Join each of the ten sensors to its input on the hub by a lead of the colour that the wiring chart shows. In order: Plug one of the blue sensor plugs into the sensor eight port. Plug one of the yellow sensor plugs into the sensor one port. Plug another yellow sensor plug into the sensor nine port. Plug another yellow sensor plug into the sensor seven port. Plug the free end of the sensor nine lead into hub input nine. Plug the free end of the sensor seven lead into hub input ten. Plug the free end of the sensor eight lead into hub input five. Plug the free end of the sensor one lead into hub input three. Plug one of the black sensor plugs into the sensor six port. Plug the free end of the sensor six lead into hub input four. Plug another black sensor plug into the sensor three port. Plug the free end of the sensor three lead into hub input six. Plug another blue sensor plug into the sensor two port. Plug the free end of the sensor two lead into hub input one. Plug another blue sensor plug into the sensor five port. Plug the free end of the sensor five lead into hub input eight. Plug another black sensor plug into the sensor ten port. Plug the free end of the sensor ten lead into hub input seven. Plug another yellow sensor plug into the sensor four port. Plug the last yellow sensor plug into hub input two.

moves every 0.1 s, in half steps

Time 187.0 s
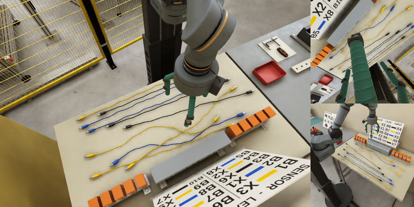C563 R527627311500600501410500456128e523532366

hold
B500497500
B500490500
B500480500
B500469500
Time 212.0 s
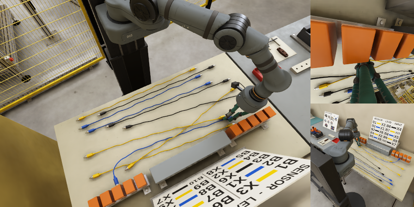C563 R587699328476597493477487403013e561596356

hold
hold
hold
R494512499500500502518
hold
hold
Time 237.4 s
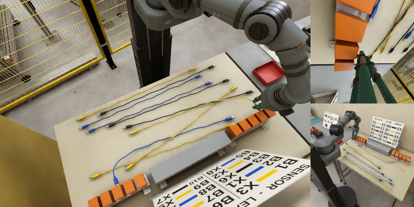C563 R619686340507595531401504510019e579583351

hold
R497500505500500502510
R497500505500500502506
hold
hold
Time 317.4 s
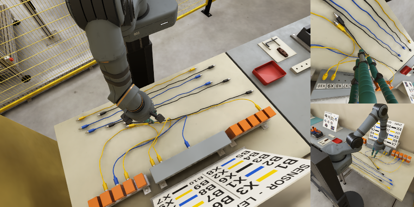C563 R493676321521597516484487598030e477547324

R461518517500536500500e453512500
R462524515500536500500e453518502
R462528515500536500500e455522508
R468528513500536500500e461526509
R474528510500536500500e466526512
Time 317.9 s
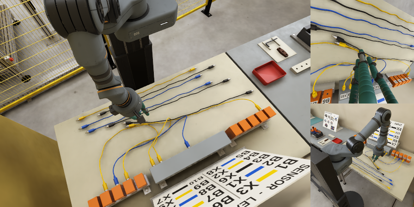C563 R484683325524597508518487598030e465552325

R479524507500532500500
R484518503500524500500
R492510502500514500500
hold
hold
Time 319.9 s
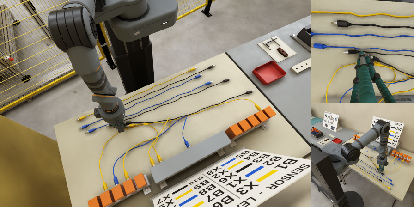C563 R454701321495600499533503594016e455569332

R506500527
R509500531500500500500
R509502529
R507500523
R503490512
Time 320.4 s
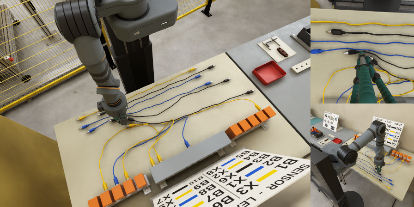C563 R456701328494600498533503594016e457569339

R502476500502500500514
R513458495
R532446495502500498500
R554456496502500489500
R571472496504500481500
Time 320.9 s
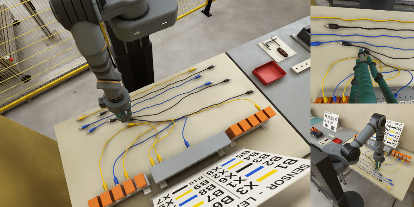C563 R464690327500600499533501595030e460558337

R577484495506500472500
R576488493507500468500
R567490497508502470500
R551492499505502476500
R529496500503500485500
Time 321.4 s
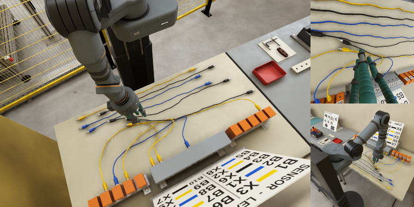C563 R481686326524597504532488594030e462556329

hold
hold
hold
hold
hold
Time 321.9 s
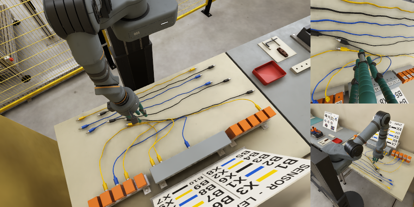C563 R482686326525597505532487594030e461556329

hold
hold
hold
R485502499498500509486
R467504497497500515500
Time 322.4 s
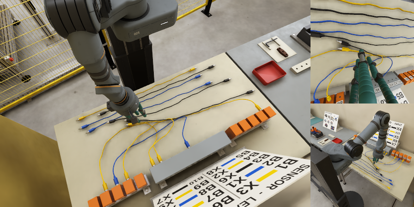C563 R479687326522598504532489594029e462556329

R448506497496500519500
R435508494495500524500
R429510493495500526500
R429514495495502526500
R436524496497500521500
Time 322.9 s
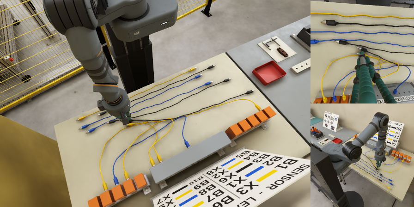C563 R462690325501600500534500594016e459557333

R446532496498500517500
R467540497
R489542498
R500534498
R502524500
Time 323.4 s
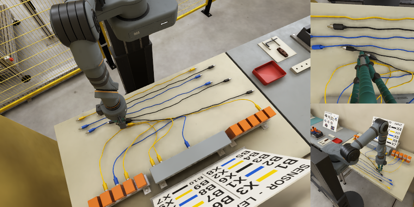C563 R456699324496600499534502594015e457567334

R501516512
R501514524500500502500
R504504526
R507498529
R506500527
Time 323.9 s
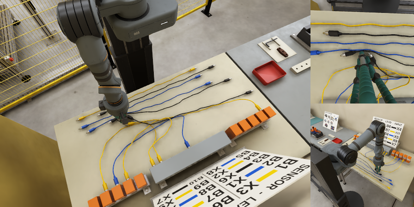C563 R457701330494600499534503594016e458569339

R505498521
R503488512
R502476502500500500514
R511458493
R525448494502500498500
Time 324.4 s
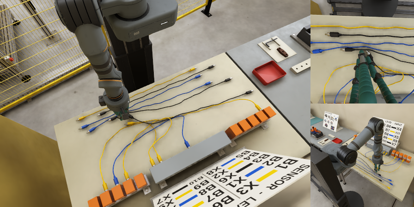C563 R459694331495600498534503594028e459563342

R547456491504500489500
R563472488506500480500
R571484486506500472500
R571488486505500468500
R559488491506500470500
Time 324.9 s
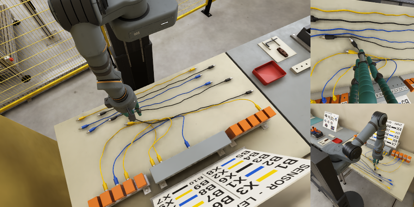C563 R476687328517599503533492594030e462556335

R546490494505500474500e490500465
R526496496
R508500498
hold
hold
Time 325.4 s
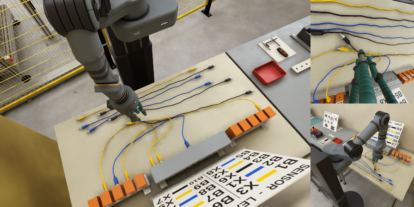C563 R481686328525597504532488594030e461556330

hold
hold
R499502496
hold
hold
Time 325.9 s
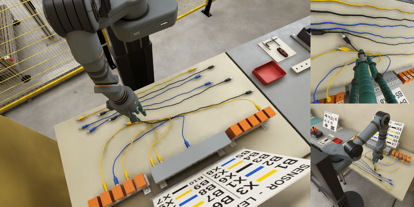C563 R481687327525597504532488594030e460556330

hold
hold
hold
hold
hold
hold
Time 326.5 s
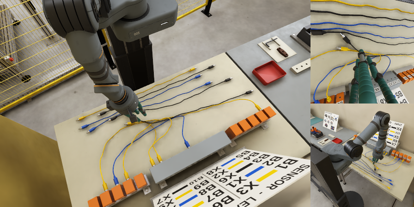C563 R481687327525597504532488594030e460556330

R498502500
R485514495
R469526491502502498500
R458536487
R460542486500502500500
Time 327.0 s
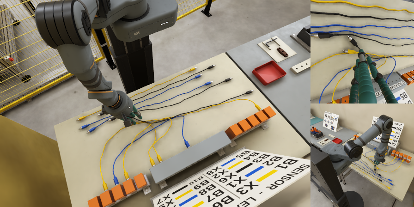C563 R474693325526596505533486593030e455561327

R471540490
R485534495
R493524497
R496516499
R498508498498502500480
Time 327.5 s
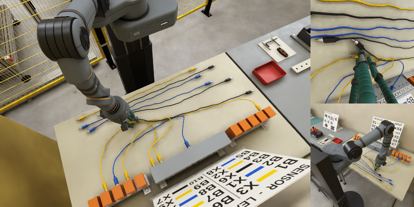C563 R470700324526597504534487593030e451570325

hold
R500498500500500500500
hold
hold
hold
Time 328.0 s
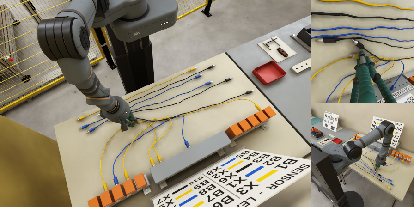C563 R470700324526597504534487593019e451570325

hold
hold
hold
hold
hold
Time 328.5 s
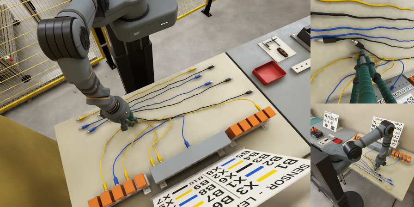C563 R470700324526597504534487593019e451570325

hold
hold
R502500502
hold
hold
hold
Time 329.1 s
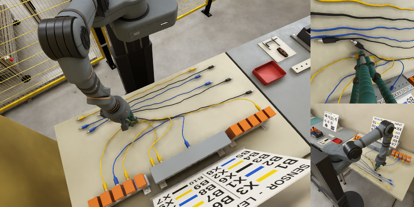C563 R471700325526597504534487593019e451570325

hold
hold
hold
hold
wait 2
R500486500
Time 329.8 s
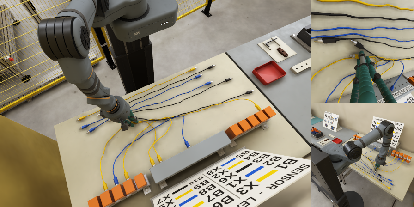C563 R471700325526597504534487593019e451570325

R500472500500498500500
R500460502500490500500
R504450501500480500500
R514444499500470500500
R524442499502464502500
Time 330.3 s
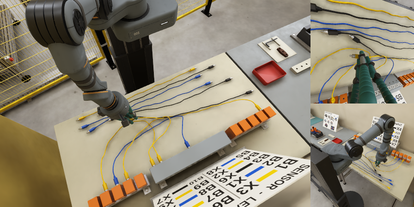C563 R472688324525597506521488597019e453558325

R535446500502462502500
R545454500502464502500
R553466498502464500500
R559476497502462500500
R562484494500462500500
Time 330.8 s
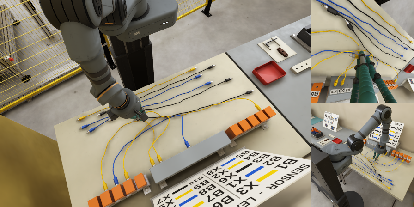C563 R484677324521596516486487598019e467548325

R564488492500464500500
R566492493500464500500
R566494493500464500500
R566496493500464500500
R564498494500464500500
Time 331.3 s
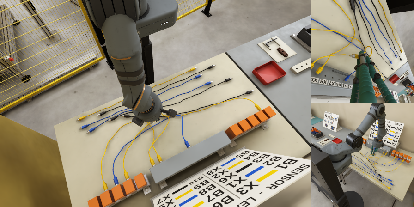C563 R502674322514596522454487588019e486547325

R564500494500464498500
R566500493500464498500
R566500491500464500500
R564502492498464500500
R564504492498464498500
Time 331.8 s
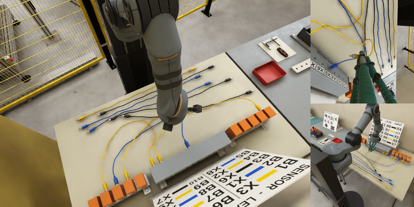C563 R520674320506596526427487567019e503551326

R564504492500464500500
R563506490500466500500
R563510488500466500500
R561518486500464498500
R554528484500464498500
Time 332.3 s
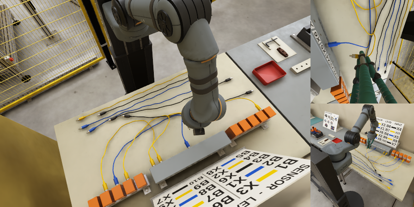C563 R537677317497596527409486538019e518559327

R539536483498464498500
R527540482498466498500
R515534482498470498500
R507524486498476500500
R504512491
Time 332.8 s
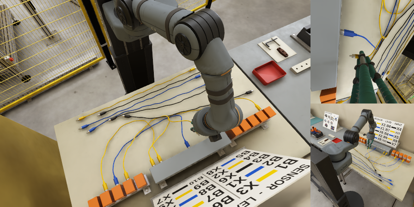C563 R543686313489596524401487509019e527571326

hold
R500500500500500498500
hold
hold
hold
hold
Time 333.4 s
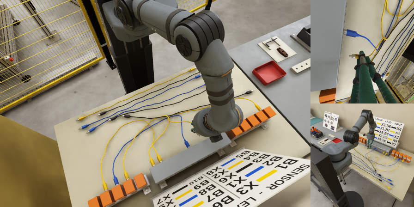C563 R544687312490597524401487508019e527571326

R507500484500498502500
R512500471500496502500
R514502470
R511502477
R510500479
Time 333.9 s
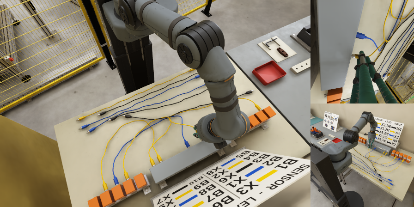C563 R546687307488596524401486506019e528576325

R508500480
R509500477
R511500475
R509500475
R508500480
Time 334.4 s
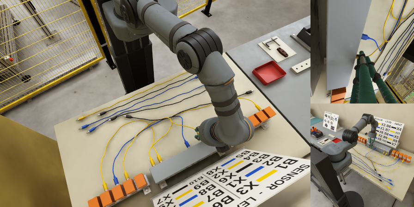C563 R547687304487596526401485506019e529581324

R502500491
R497500505
hold
hold
hold
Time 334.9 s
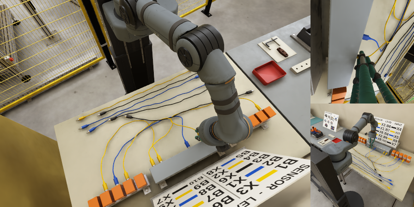C563 R548687304489597523401487506019e529578324

hold
hold
hold
hold
hold
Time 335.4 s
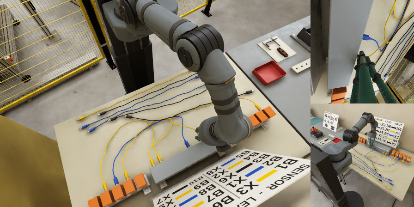C563 R548687304489597523401487506019e529578324

hold
hold
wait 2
R497500505502500500510
R497500505502500500506
hold
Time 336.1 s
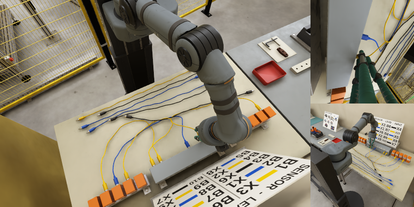C563 R547687305489596524401487506025e529578324

hold
R500494502
R498482502
R497470507500506500500
R494460512500518500500
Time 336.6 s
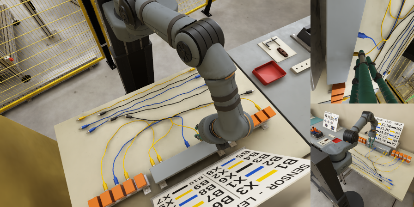C563 R547682306490596524401487510025e528575325

R490458521500528500505
R486464530500534502500
R477474534502536502500
R466482530502538500500
R459490526502538500500
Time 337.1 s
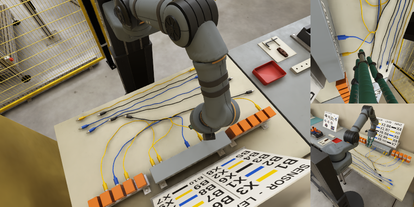C563 R541674313498597526410487542030e521561327

R456494522502538500500
R455496520500538500500
R455496518500538500500
R453498519502538500500
R451500517502538500500
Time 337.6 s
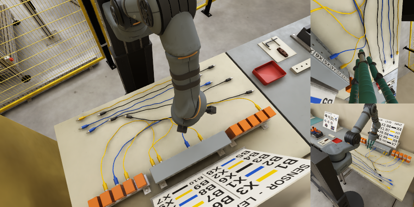C563 R528674319508596525431487571030e509552327

R452500515500538502500
R454500514500538502500
R453500517502538500500
R452500515502536500500e447488502
R450502513500536500500
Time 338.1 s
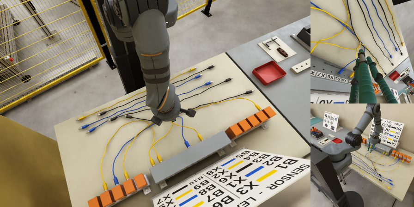C563 R515674322516596521460487591030e496548327

R450502515500538500500
R452502515500538500500
R454504514500538500500
R452504515502538500500
R450504515502538500500
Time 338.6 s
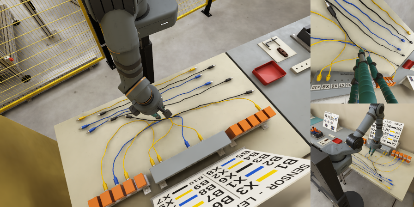C563 R502675326523596514496487599030e483546327

R452506515500538500500
R454508514500538500500
R454510514500538500500
R454514512500538500500
R454518512500538500500
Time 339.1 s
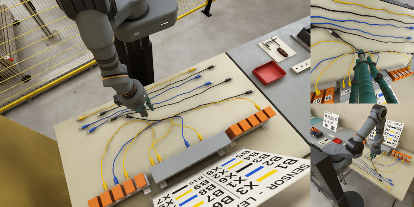C563 R489678330526597505531487594030e469547332

R458524512500538500500
R461528509500538500500
R467528507500538500500
R473526506500536500500e472526529
R479522505500530500500
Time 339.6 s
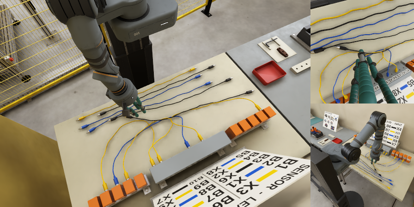C563 R479685332526597496561487578030e459554339

R486514503500518500500
R494506501500508500500
hold
hold
hold
